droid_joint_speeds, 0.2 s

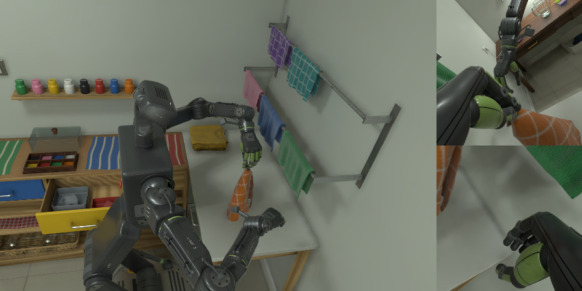R joints 85 75 -98 124 53 -28 34, 471 -218 378, 27 17 -95, 79 52 31, 30, tips 15 24 124, 21 69 125, 4 70 126, -13 70 121, -27 72 109. L joints 82 33 -64 99 112 -67 -30, 432 -6 519, -2 -26 -97, 5 96 -26, 0, tips 14 -43 124, 23 -47 125, 4 -50 127, -13 -47 122, -27 -49 109. Torso joints 472. Base. Camera -48 -923 1383, 28 75 -60, 95 -28 10

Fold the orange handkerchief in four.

[0.03, -0.02, -0.10, -0.14, 0.31, 0.19, -0.40, 0.68, 0.000, 0.000, 0.000, 0.000, 0.000, 0.000, 0.000, 0.000, 0.000, 0.000, 0.000, 0.000, 0.000, 0.000, 0.000, 0.10, -0.20, -0.12, -0.25, 0.21, -0.12, -0.32, 1.00, 0.000, 0.000, 0.000, 0.000, 0.000, 0.000, 0.000, 0.000, 0.000, 0.000, 0.000, 0.000, 0.000, 0.000, 0.000, 0.002, 0.000, 0.000, 0.00]
